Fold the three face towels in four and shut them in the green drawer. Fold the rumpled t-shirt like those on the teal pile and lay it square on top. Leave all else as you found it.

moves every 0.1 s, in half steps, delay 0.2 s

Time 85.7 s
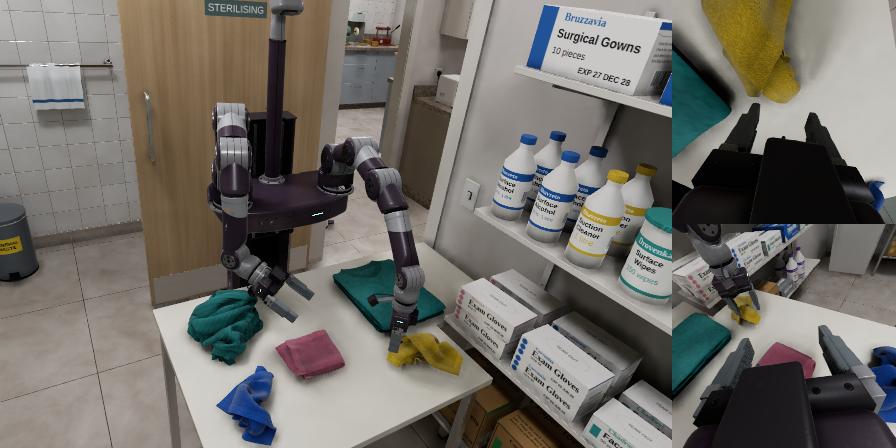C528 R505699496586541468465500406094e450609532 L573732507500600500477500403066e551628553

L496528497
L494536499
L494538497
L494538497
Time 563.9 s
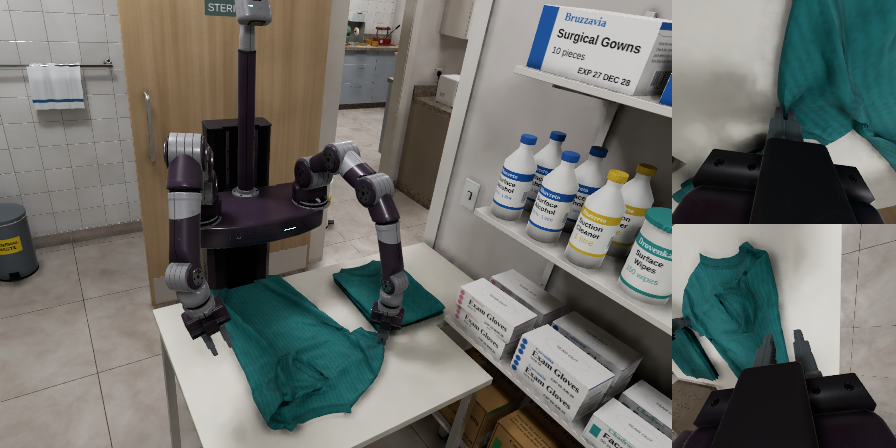C528 R458706460531595508418531451028e431596496 L567750525500600500402500522004e546632551

L503478494498494500500
L505472493498494500500
L506470491496492499500
L506470489496492501500
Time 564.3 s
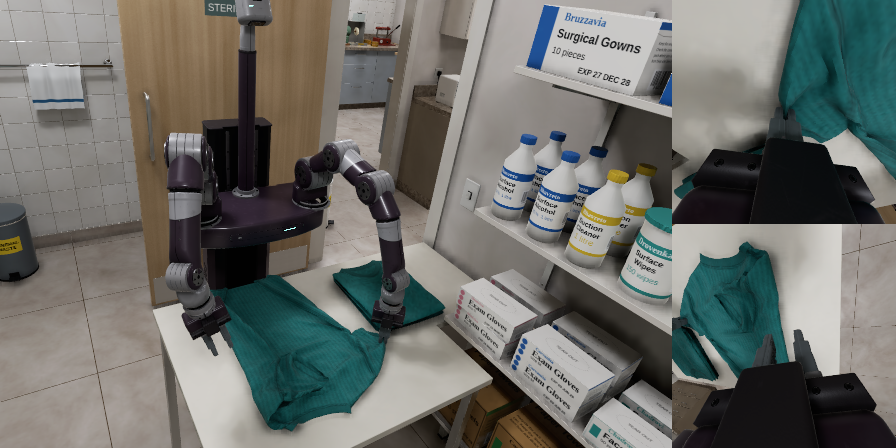C528 R458706460531595509418531451028e431596497 L568747524500600499402500519004e545630551

L506470489498490502500
L504466489498488500500
L497464483496484499500
L488460475496480499500
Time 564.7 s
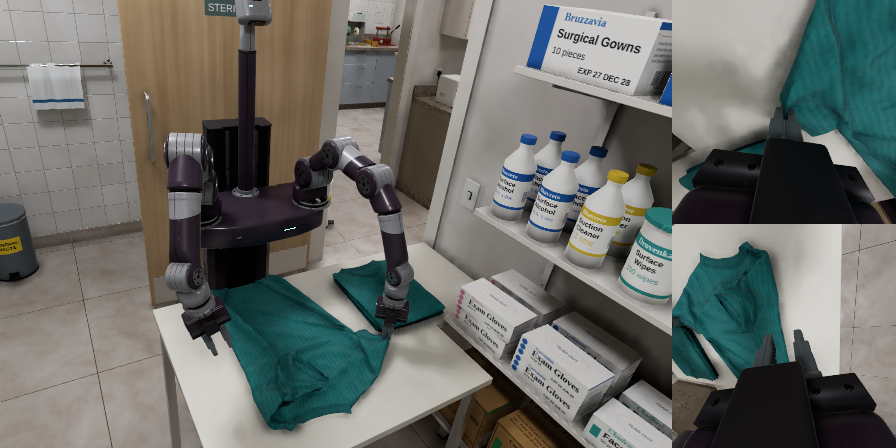C528 R458706460531595509418531451028e431596497 L569740521500600497401500511004e545624552

L479458470498476500500
L474458465498476500500
L468464463498476502500
L466468465498476502500
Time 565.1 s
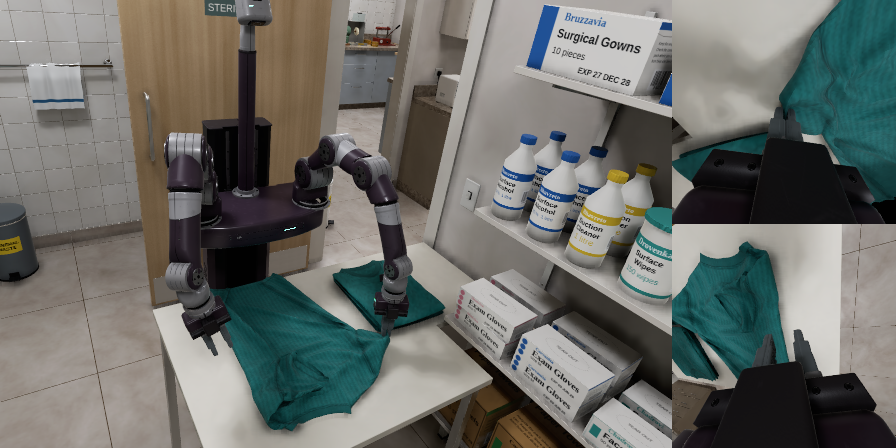C528 R458706460531595509418531451028e431596497 L566732515501600495400501496004e541619552

L464470465496476501500
L461476468498478502500
L459480468497478504500
L457482468497478506500
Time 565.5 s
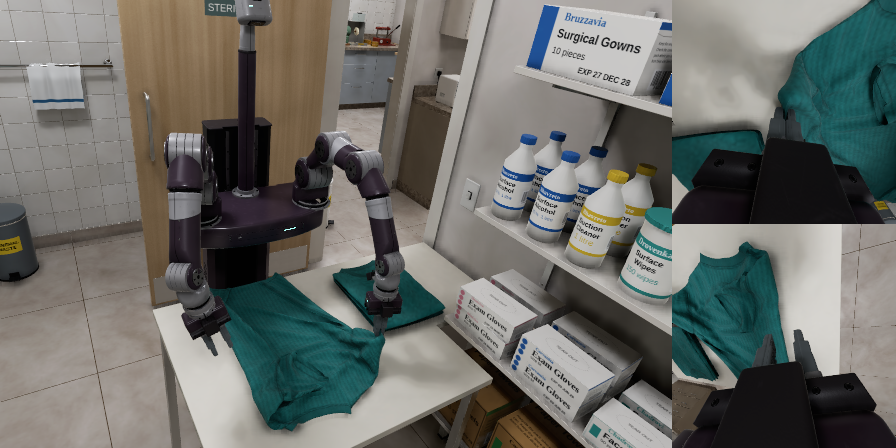C528 R458706460531595509418531451028e431596497 L558725506502600493403500477004e534614549

L453482467497478504500
L451484466497480504500
L449486466497480504500
L449490466497478506500
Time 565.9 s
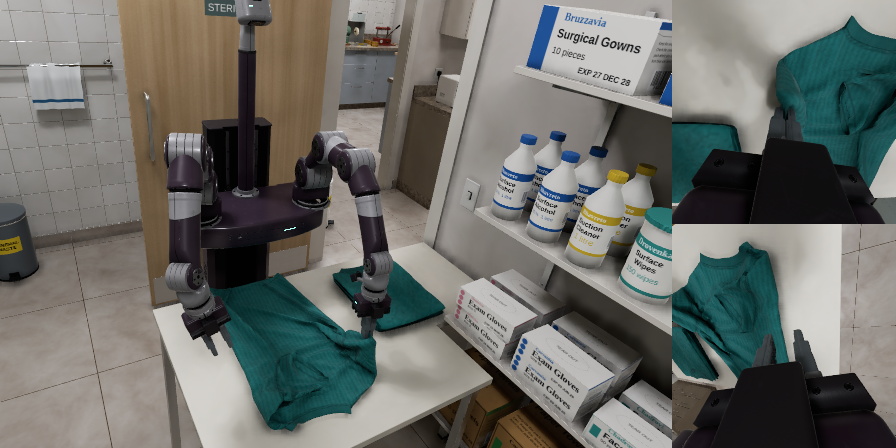C528 R458706460531595509418531451028e431596497 L549722499501600492407497463004e529612546

L451494468497478506500
L455498471497480504500
L455502469497480504500
L455508469497480506500
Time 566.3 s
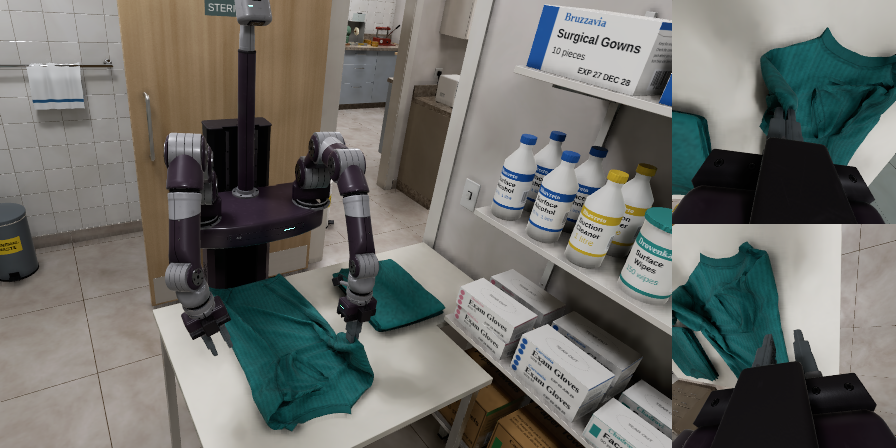C528 R458706460531595509418531451028e431596497 L538720492499599490414494449004e523612543

L453514471499480506500
L454516473499480506500
L456518473499480506500
L460518476497480504500
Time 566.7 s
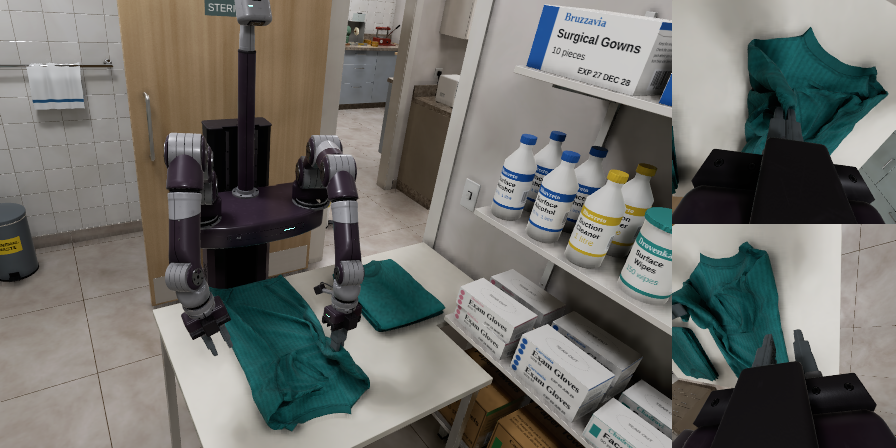C528 R458706460531595508418531451028e431596497 L528723485497599489423491437004e518615539

L461520478497482504500
L467518480499484506500
L469518480499486506500
L472518485499488504500
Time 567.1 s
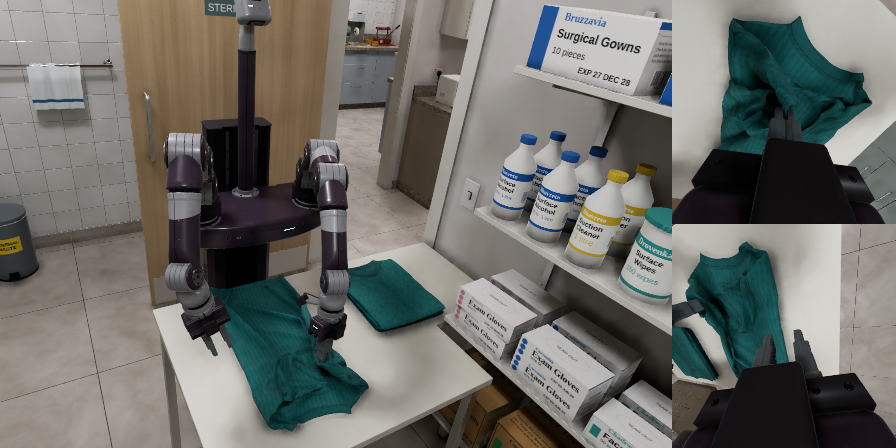C528 R458706460531595508418531451028e431596497 L518728478495599488434488426004e512622535

L476518487500490502500
L478518486500490502500
L478520488499490504500
L478522488499490504500
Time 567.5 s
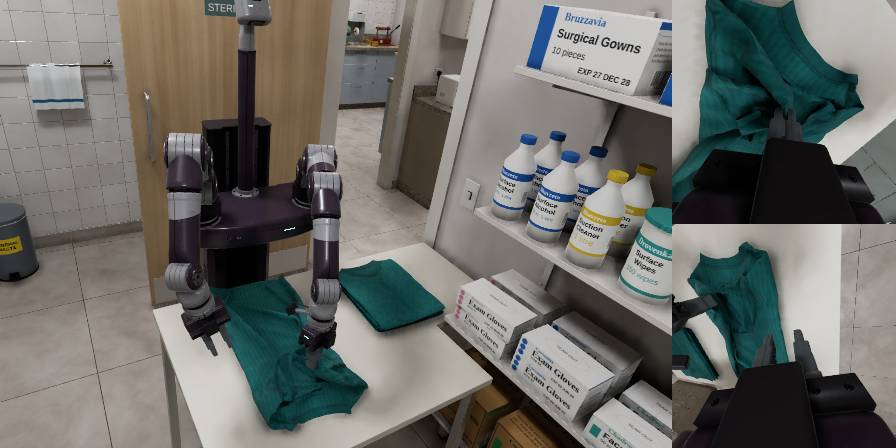C528 R458706460531595509418531451028e431596497 L512732475494599488441487421004e509628532

L478520488499490504500
L480520488501490504500
L483516491500492502500
L487510493500494502500
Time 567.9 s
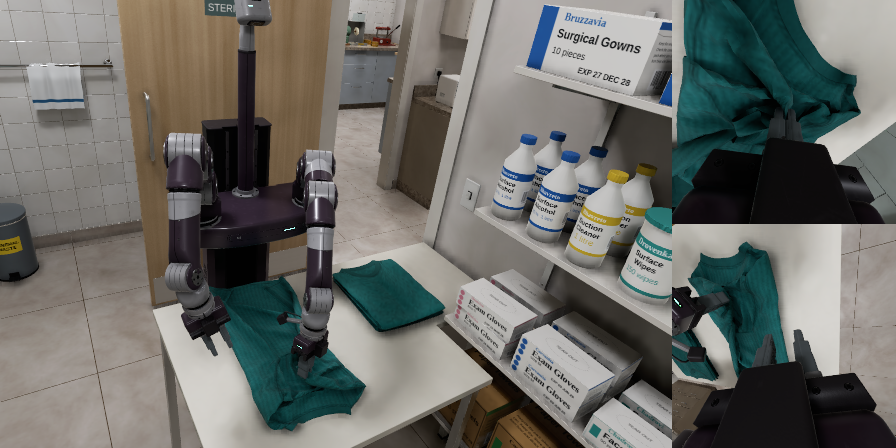C528 R458706460531595509418531451028e431596497 L508737472492599488447486416004e507634530

hold
hold
hold
hold
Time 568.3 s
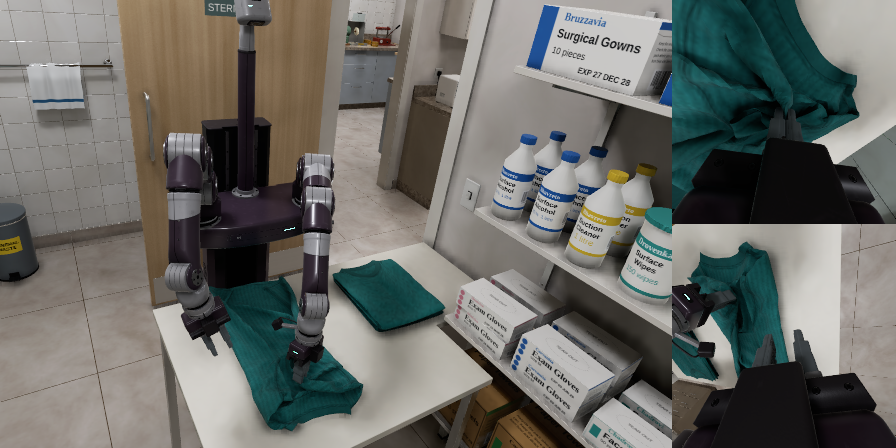C528 R458706460531595509418531451028e431596497 L506739470491599488449485415004e506636529

hold
L502498502
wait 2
L506490509498502500500
L513482517498504500500
L518476524500508498500
L520472526500512498500
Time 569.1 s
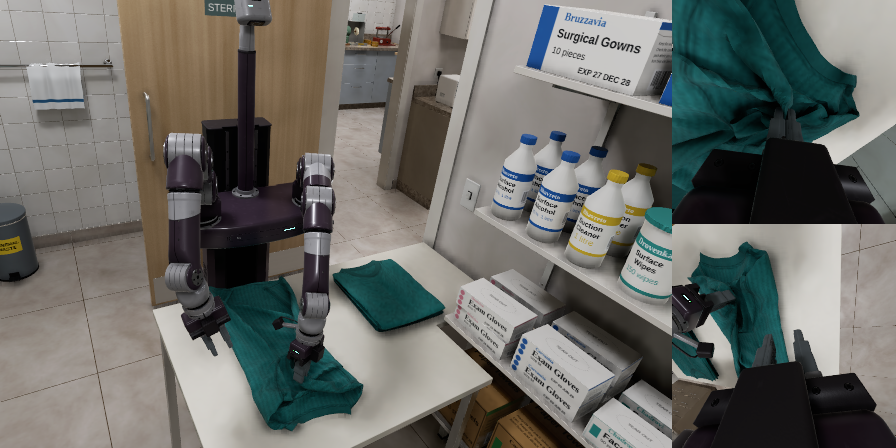C528 R458706460531595509418531451028e431596497 L507738471491599487448485416004e507633530

L521468528500512498500
L523468529498512498500
L523470529498512498500
L523472529500512498500
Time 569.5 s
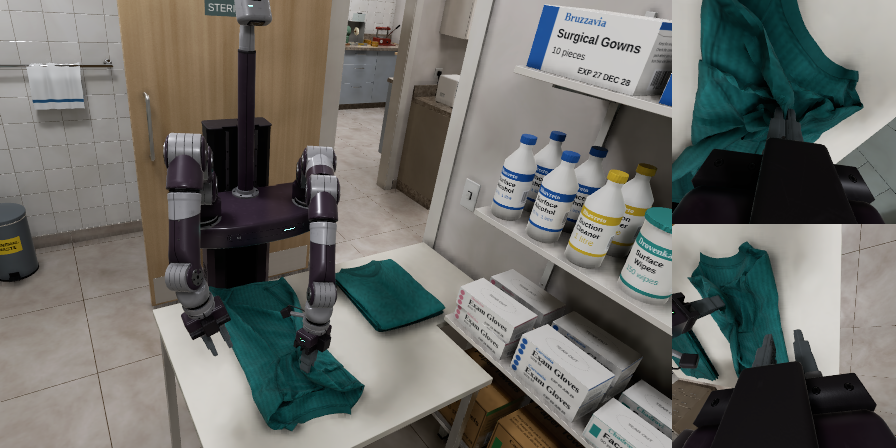C528 R458706460531595509418531451028e431596497 L511733476492599488442485420004e509627533

L527474530500512498500
L531478532501514496500
L534482537501516496500
L537482540503516496500
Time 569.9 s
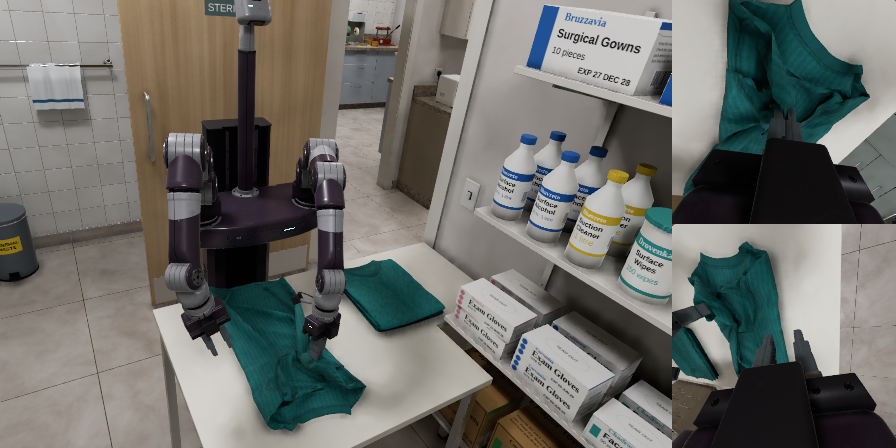C528 R458706460531595509418531451028e431596496 L517726482492599487433486427004e513618537

L541482542503518496500
L545484541503518494500
L547486543501518494500
L547488543501518496500
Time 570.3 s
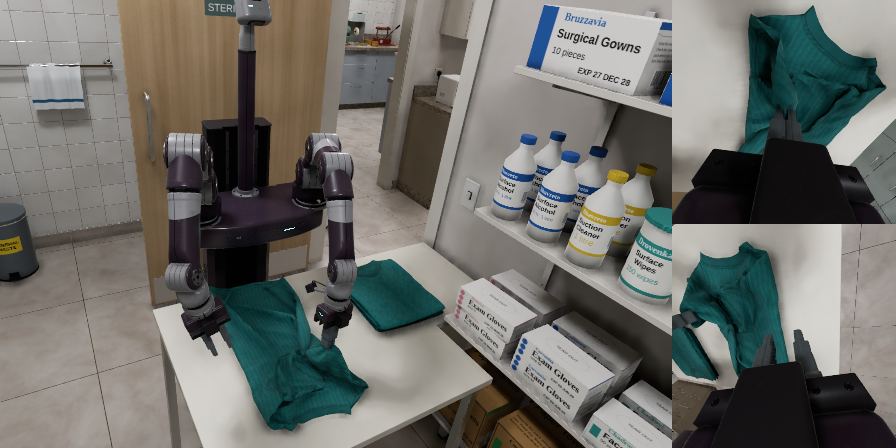C528 R458706460531595509418531451028e431596496 L525723490494599489424488436004e518613542

L545492541503518496500
L545496541503518494500
L544500539503518494500
L544506539503518496500
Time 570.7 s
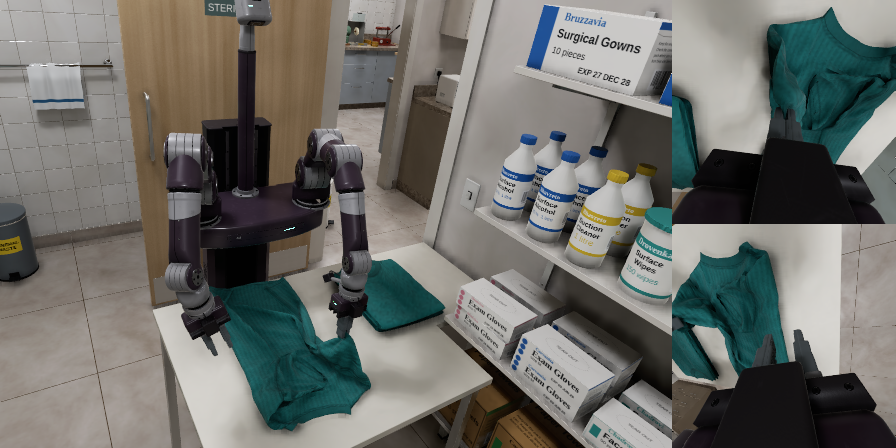C528 R458706460531595509418531451028e431596496 L535721499496600491416492447004e523609546

L544510539503518496500
L544514539503516496500
L542516536503516494500
L540518536503518494500
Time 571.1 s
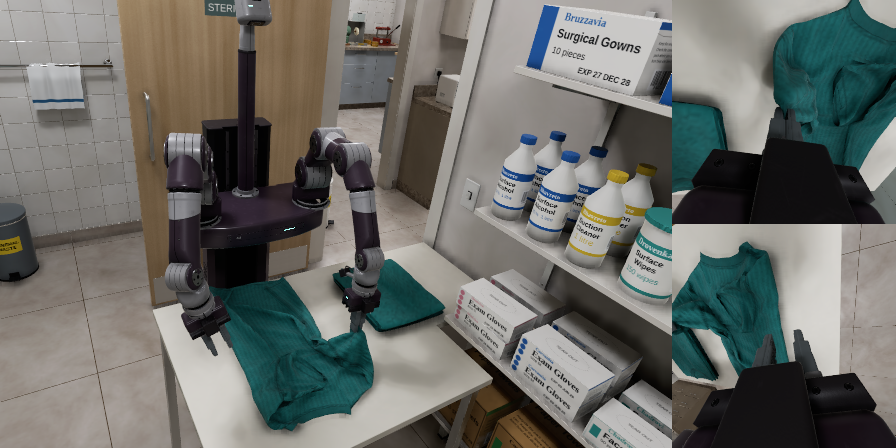C528 R458706460531595509418531451028e431596496 L545723507497600493409495459004e529610549

L538518534503518496500
L535518529503516496500
L530516526503514496500
L528514524502512498500
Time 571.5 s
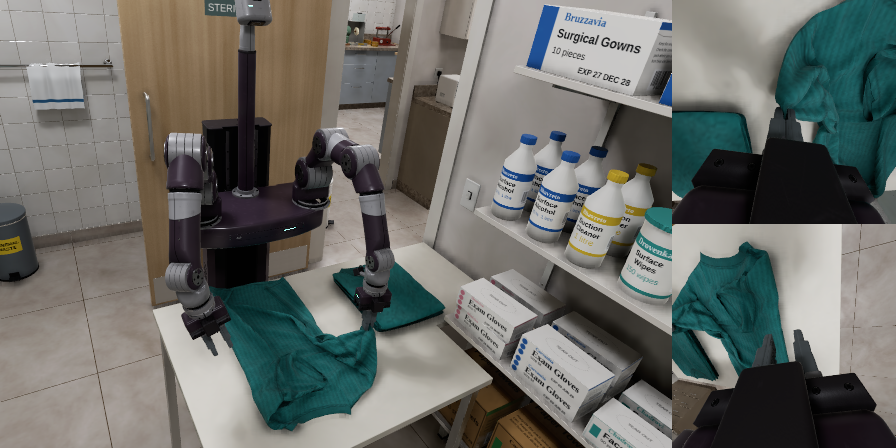C528 R458706460531595509418531451028e431596497 L554727514499600496405498470004e534613551

L525514521502512498500
L521514518502510498500
L519514516502510500500
L519514516502510500500
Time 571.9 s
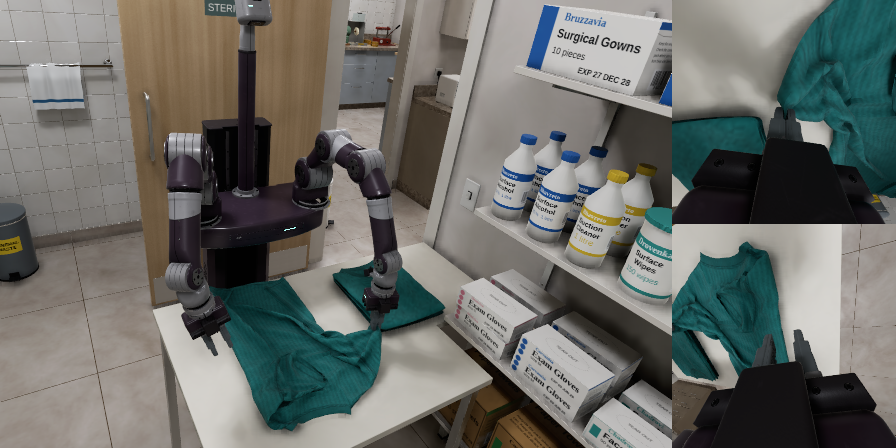C528 R458706460531595509418531451028e431596497 L560731519500600498402500479004e538615552

L519516518502510500500
L519514516502510500500
L516510513500508500500
L510506510500506498500
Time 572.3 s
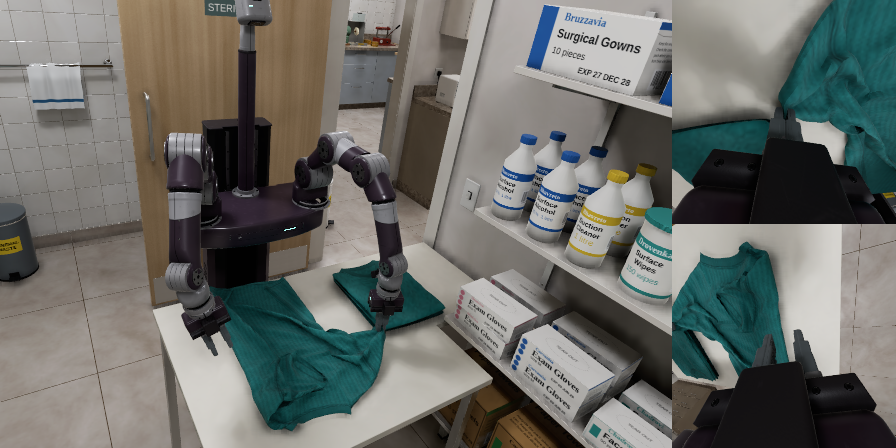C528 R458706460531595509418531451028e431596497 L564734522499600499401499485004e541618552

hold
hold
hold
L500498502
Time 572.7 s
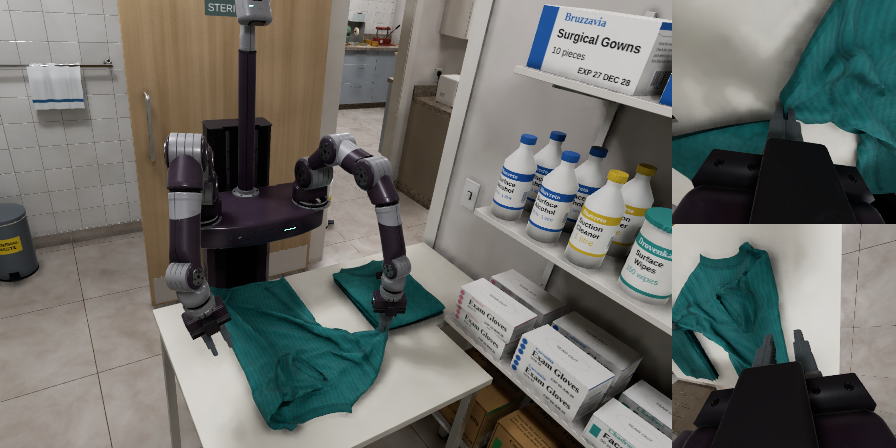C528 R458706460531595509418531451028e431596497 L566736524500600500401500490004e543620553

L500498502
L493492497
L485486493500496500500
L478478490498492500500
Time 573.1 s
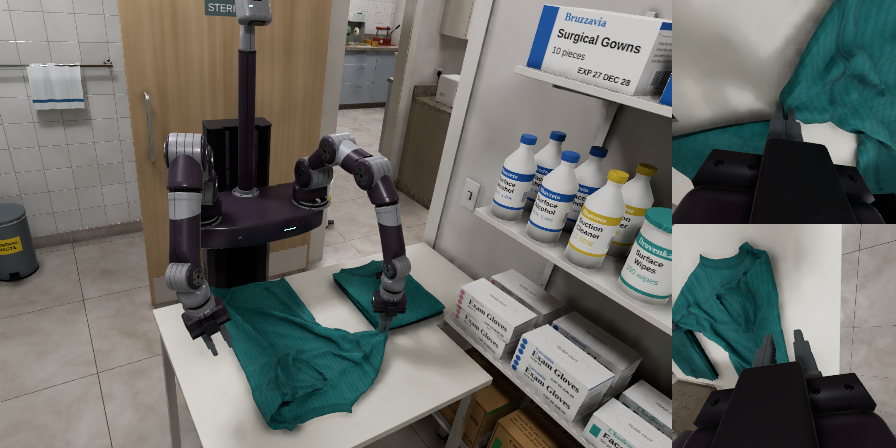C528 R458706460531595509418531451028e431596497 L566736524500600500401500490004e543620553

L470474484498492500500
L468472484500490500500
L468472484500490500500
L469474482498490502500
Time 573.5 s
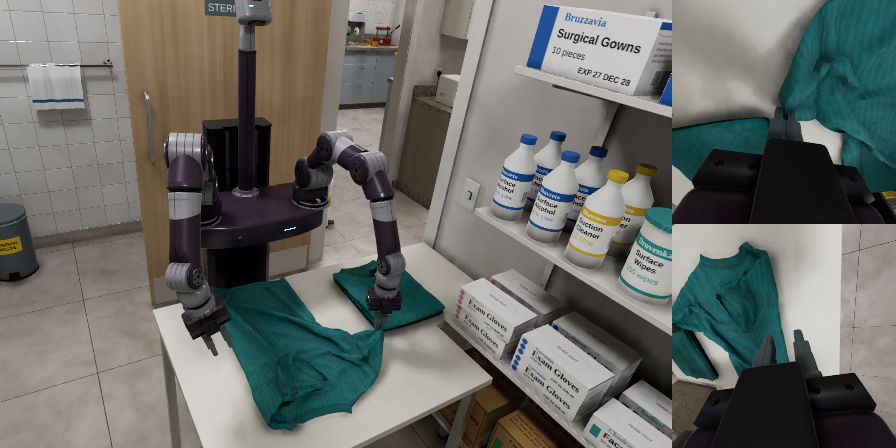C528 R458706460531595509418531451028e431596497 L560730520500600499402500483004e538615552

L467480482498490502500
L465482481498488502500
L459484478498488502500
L455486477497486504500
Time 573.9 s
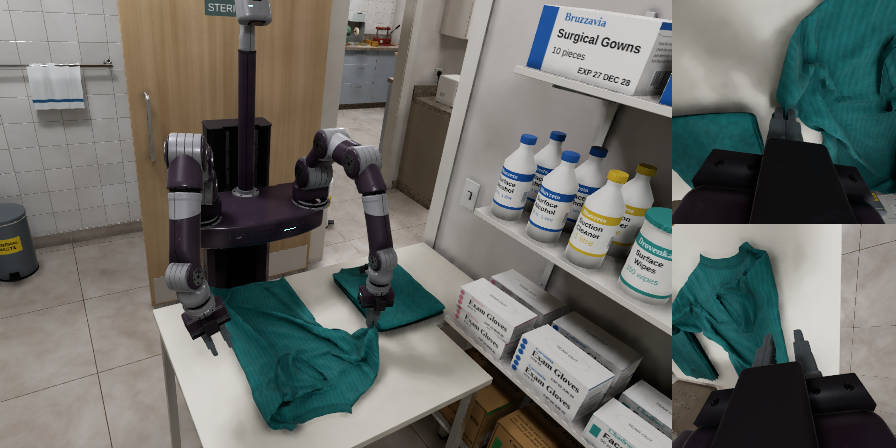C528 R458706460531595509418531451028e431596496 L554726516500600498403500476004e534612551

L456488475497486504500
L454490475497486504500
L452490475497486506500
L452492473497484506500
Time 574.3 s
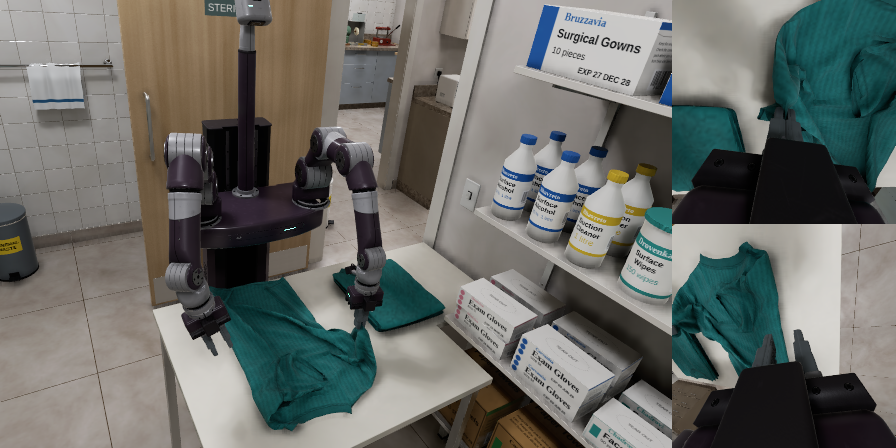C528 R458706460531595509418531451028e431596497 L543723510498600496407497465004e527609549

L454494473497484504500
L456496475497486504500
L456498475497486506500
L455502477497486506500
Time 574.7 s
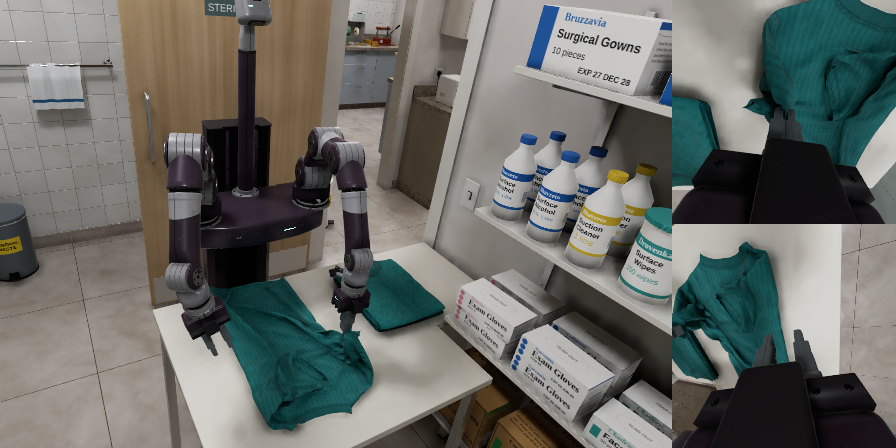C528 R458706460531595509418531451028e431596497 L533722504496600494411494454004e521609546

L456508475497486506500
L458512476497484506500
L460516476499484506500
L462516477499486506500
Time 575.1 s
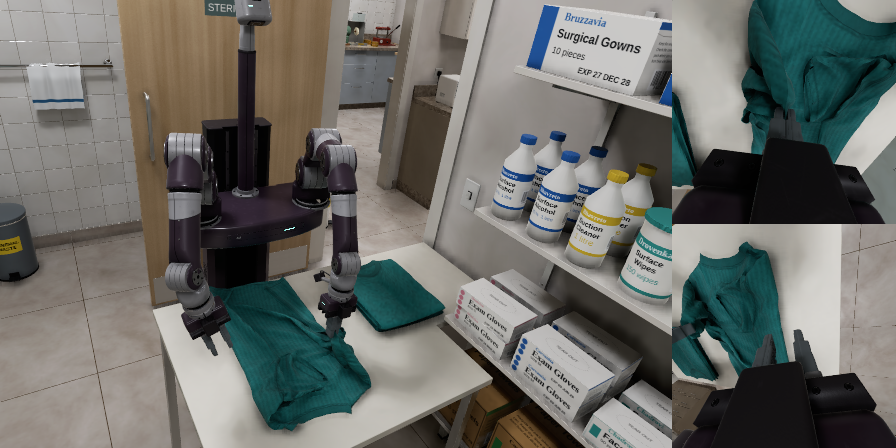C528 R458706460531595509418531451028e431596497 L523724498493599492417490445004e516611543

L463516479497486506500
L467516482497488504500
L472516485497490504500
L474516487499490504500
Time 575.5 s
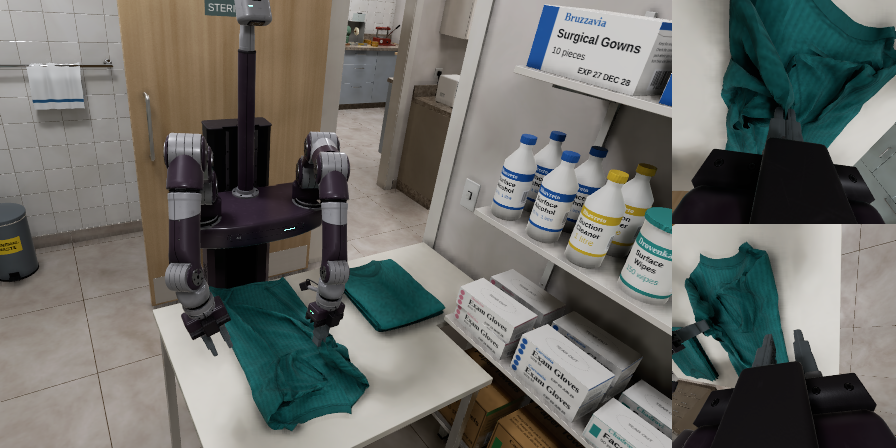C528 R458706460531595509418531451028e431596497 L515728493491599491423487437004e512616539

L478514486499490504500
L480516488500492502500
L480516488500494502500
L481516490500492502500
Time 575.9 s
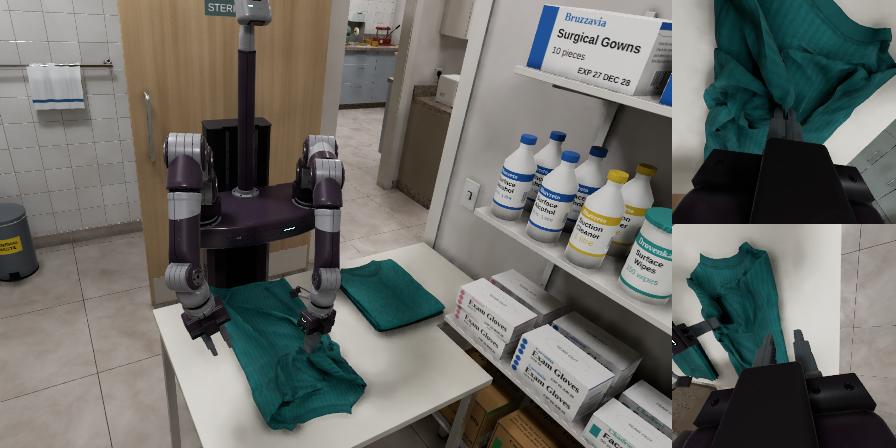C528 R458706460531595509418531451028e431596497 L510732489489599490428485432004e510620537

L481516490498492502500
L481516490497492504500
L483516491499492504500
L487512492500494502500
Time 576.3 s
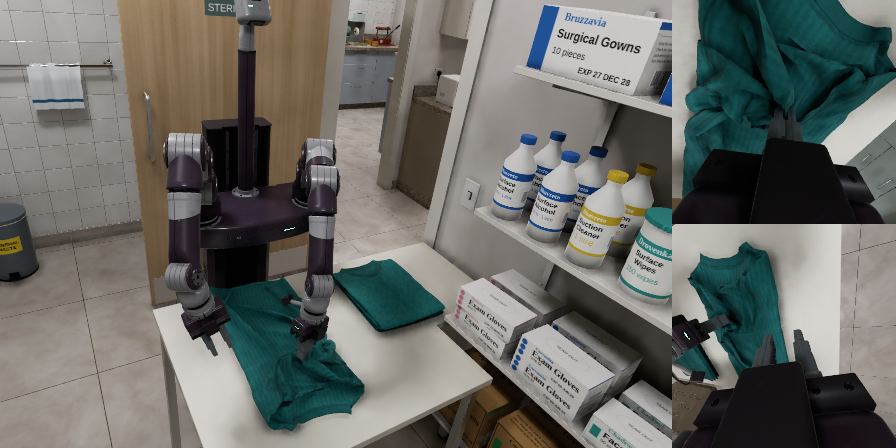C528 R458706460531595509418531451028e431596497 L505736487488599489432484428004e508624535

L491508494
L494502499
L498498502500498502500
hold
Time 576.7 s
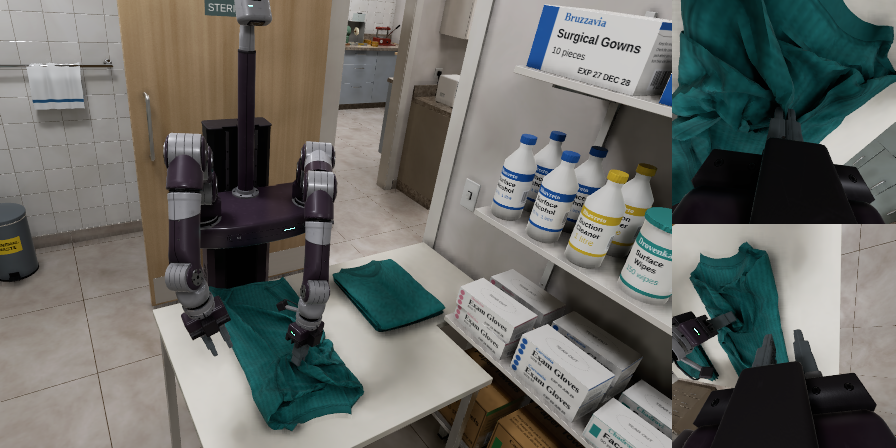C528 R458706460531595509418531451028e431596497 L503738485488599489434484427004e507626534

L502498502
hold
hold
L498502500
L496504499
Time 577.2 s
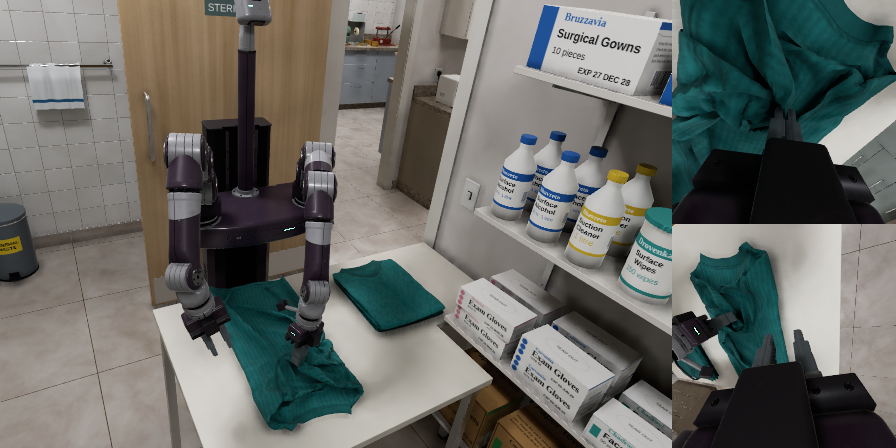C528 R458706460531595509418531451028e431596497 L503738485487599489434483426004e507627534

L493508497498498500500
L491510494
L489510492
L489510492500498500500
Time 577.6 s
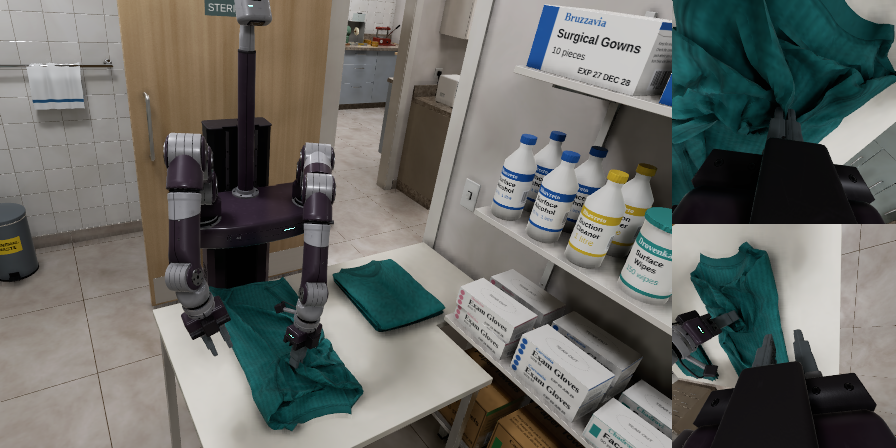C528 R458706460531595509418531451028e431596497 L502740484488599489435483426004e505629533

L491510494
L491510492
L493508495
L494504497
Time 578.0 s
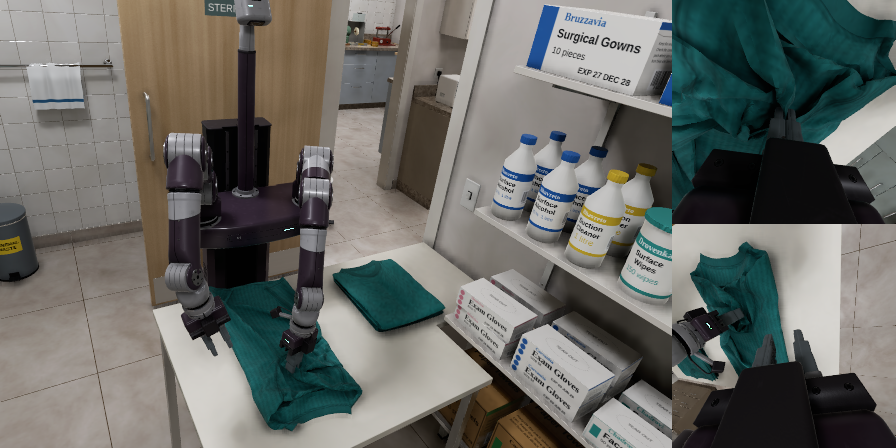C528 R458706460531595509418531451028e431596497 L499743481488599489435483426004e504632532

hold
hold
hold
L502498502500500500524
hold
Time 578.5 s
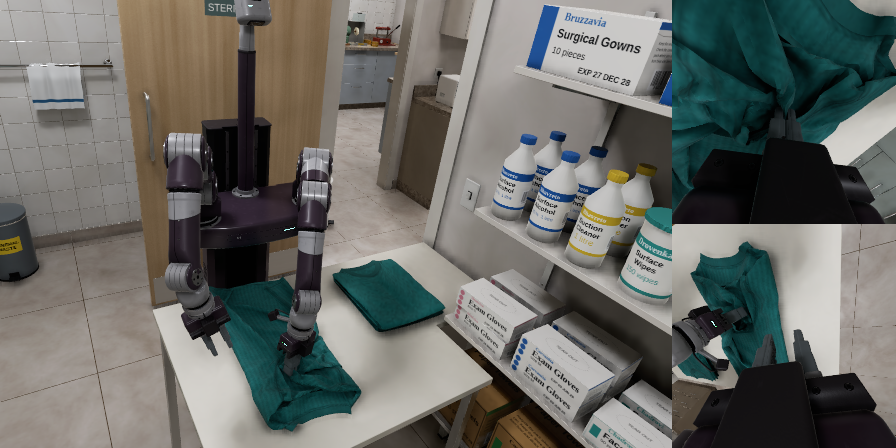C528 R458706460531595509418531451028e431596497 L498744481488599489435483426004e503633531

hold
hold
L499498504
hold
hold
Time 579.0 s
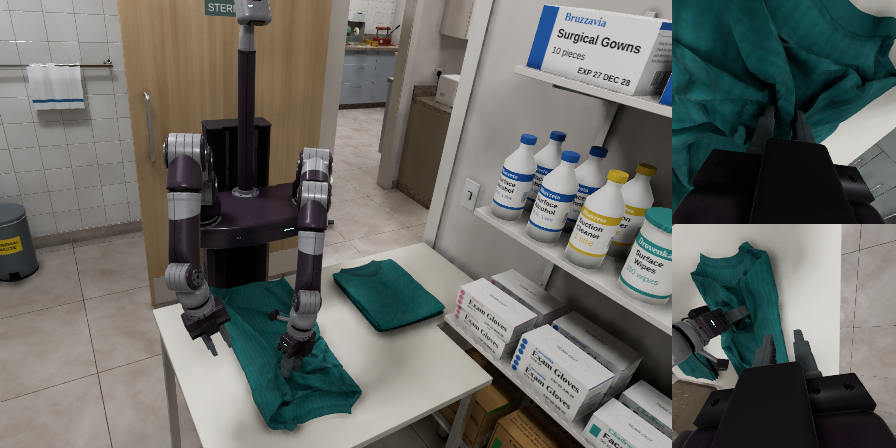C528 R458706460531595509418531451028e431596497 L499744481488599489435483426028e504633531

hold
L494498499
L489498496
L479496492
L473494491
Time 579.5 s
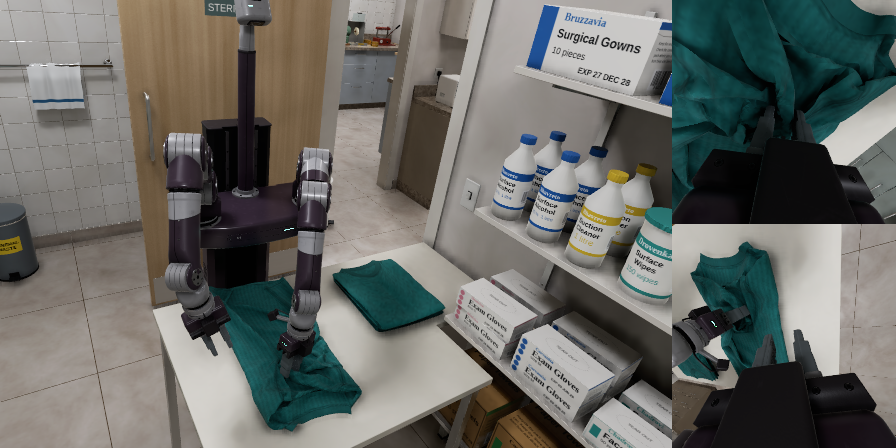C528 R458706460531595509418531451028e431596497 L498744480488599489435483426028e503633531

L477494492
L481494494
L488486500500502500500
L495478505
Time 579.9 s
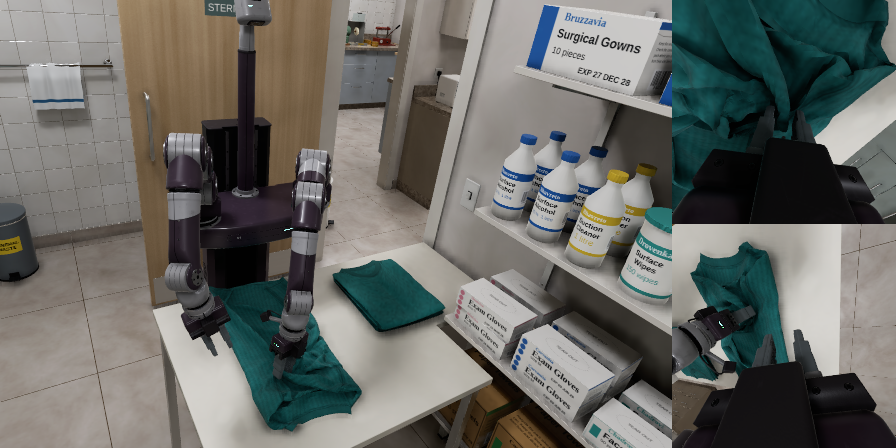C528 R458706460531595509418531451028e431596497 L493743478488599489435484426028e500634531

L499464506500504500500
L499452506
L499448508498504500500
R499498504500500502500 L500452512500506500500
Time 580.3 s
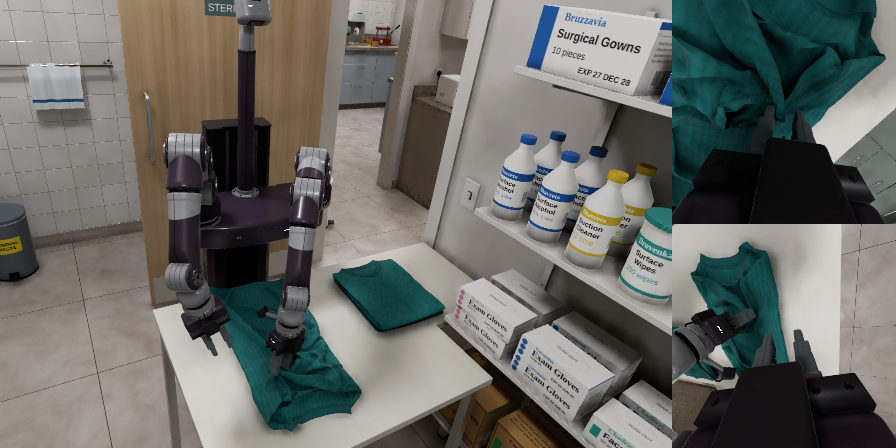C528 R458706460531595509418531451028e431596497 L491739478488599489434484427028e499630531

R500496510499500504500 L507454518500508500500
R501492514501500506500 L518456526500510498500
R502490523500498508500 L532458537500510498500
R504490531500498508500 L542458547502510500500
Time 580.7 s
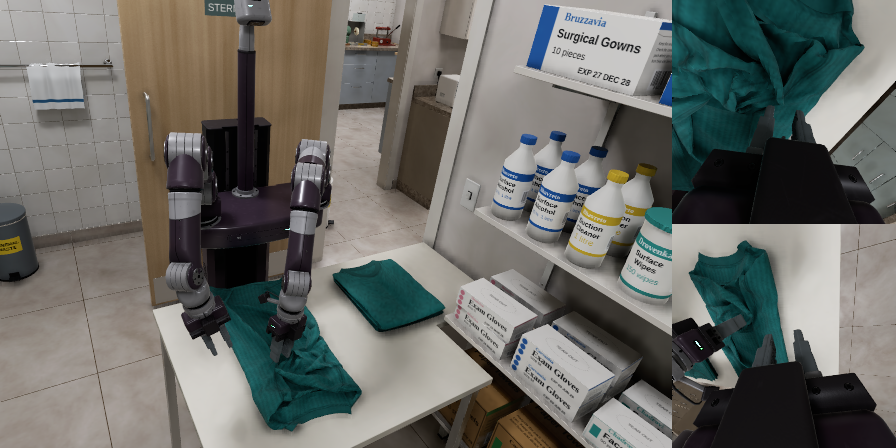C528 R458706461529595509418530452028e432595498 L492727481488599489430483431028e500618536

R506488536500498508500 L551458554502512500500
R505486540500498508500 L556458559502512498500
R507486540500500508500 L562460562502510498500
R506488542500500508500 L561462564500510498500
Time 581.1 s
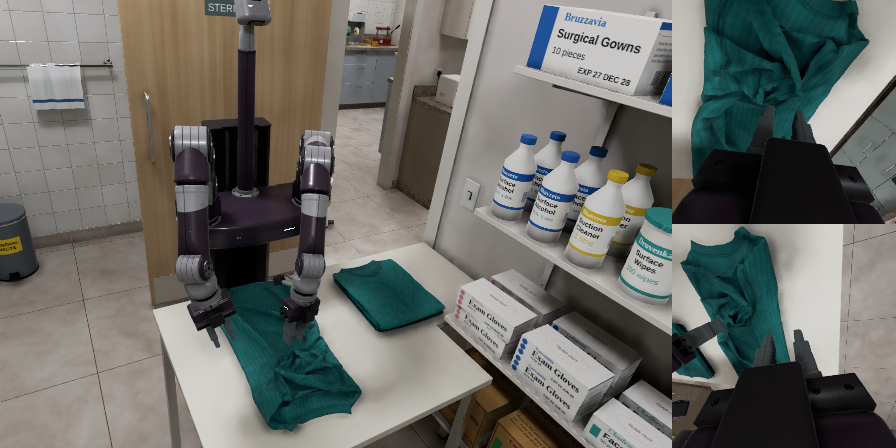C528 R458704466524597509417526451028e433593501 L500719489487599490425484436028e504610541

R509490540500498508500 L561462564500512498500
R509490538500498508500 L557464564502512498500
R510492534501500506500 L552466561504510499500
R510496532501500506500 L546468558504510499500
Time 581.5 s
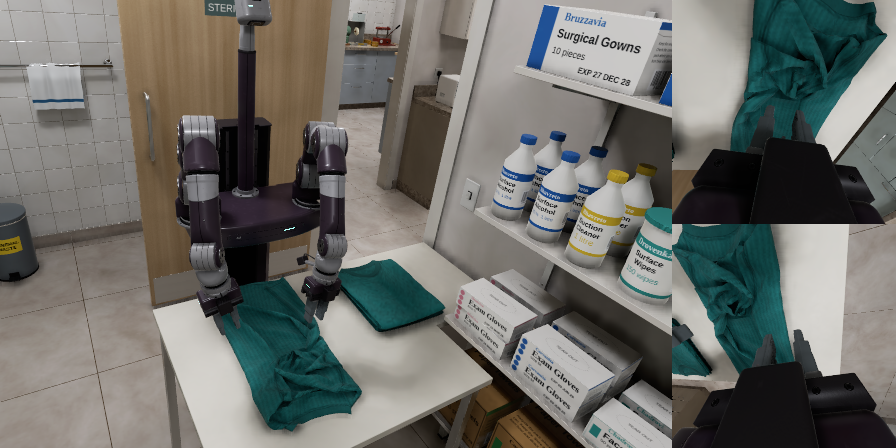C528 R460701475517598510416520450028e437587507 L515710504488599491419485443028e513597552

R513498529501498506500 L539470554504508501500
R515498527501500506500 L533472551504506501500
R512498521501500506500 L525480541504504501500
R508498514 L517486530504504501500
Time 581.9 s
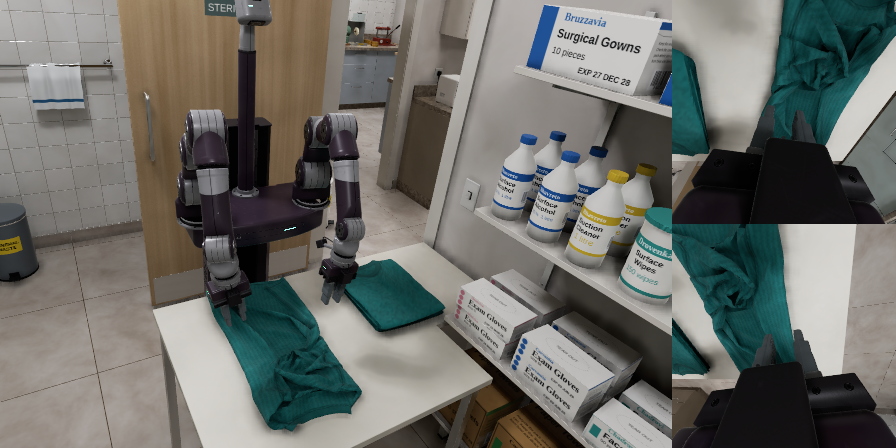C528 R463701482512599510415516450028e440586511 L524703516487599494416485448028e517591561

R503498507
L503496505
R500498502
hold
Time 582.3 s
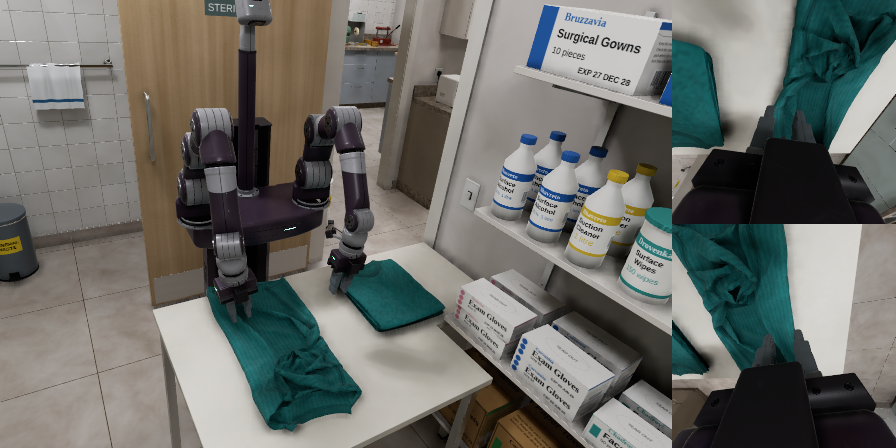C528 R465701484510599510415514450028e441585512 L527701521486599496415486450028e518590563

hold
hold
L498500502
hold
hold
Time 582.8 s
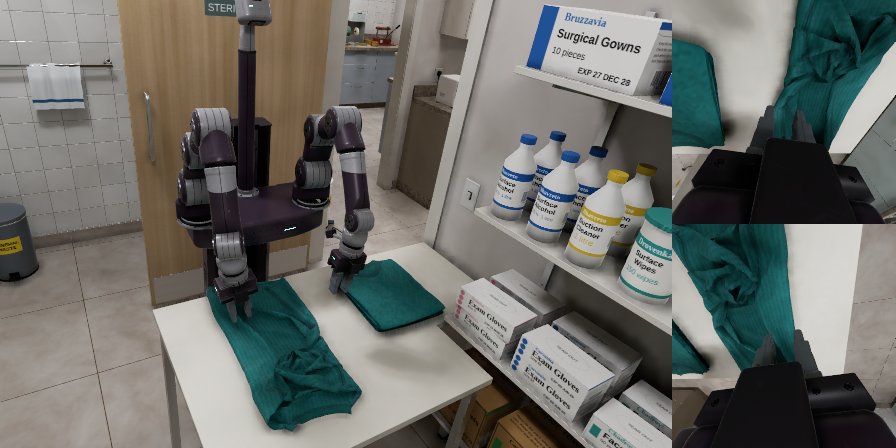C528 R465701484510599510415514450028e441585512 L527701521486599496415486450028e518590563

hold
R508510500498494500504
R517524497496488499500
R525538495494482499500
R532548492492476499500
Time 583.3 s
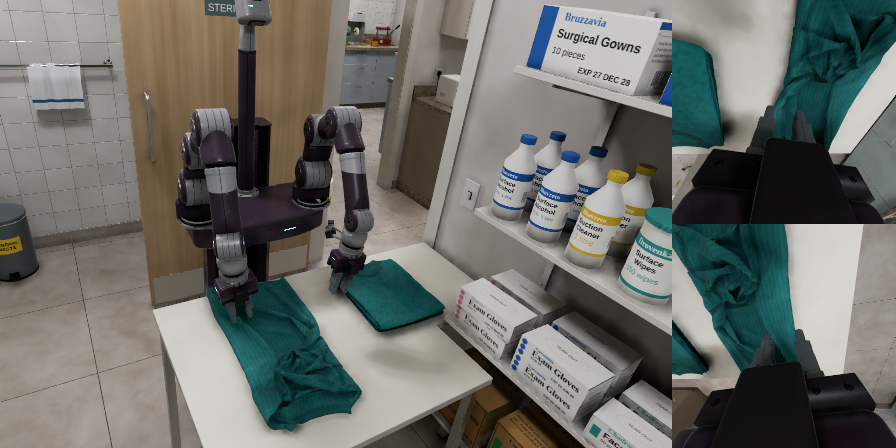C528 R466703484510599510416514447032e443587510 L527701521486599496415486450028e518590563

R534552492493474497500
R534552492493476497500
R534550492492476499500 L498498502
R532548494492474499500
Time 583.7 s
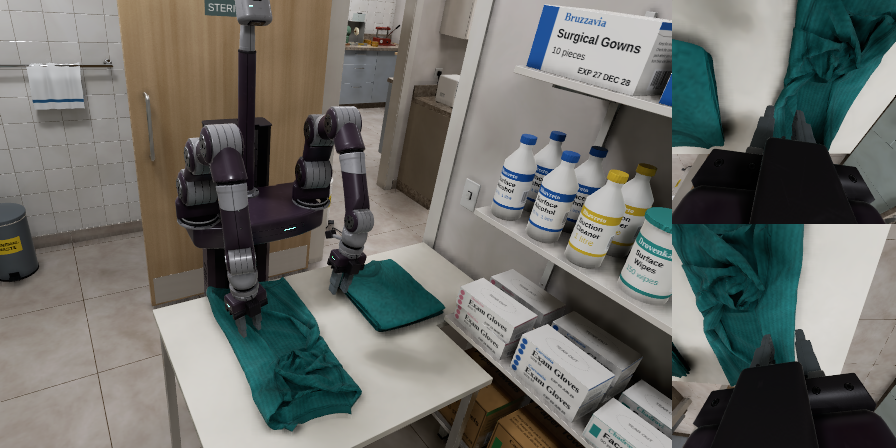C528 R473713482510599507427512433032e451596505 L527701521486599496415486450028e518590563

R529544495493474497500
R527538495493476497500
R525532497493480497500
R522530500494484497500
